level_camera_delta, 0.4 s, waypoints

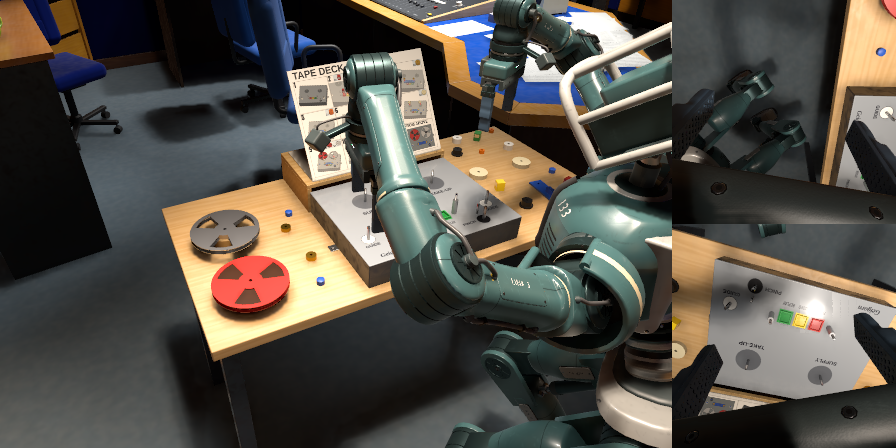R 325 458 1010, 0 100 0, -60 0 -80, 110. L 42 465 695, 0 100 0, -22 0 97, 110. Base. Camera 838, -1 59 81, 100 2 0

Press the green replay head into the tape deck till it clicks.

R500500500 L500500500 B513436573
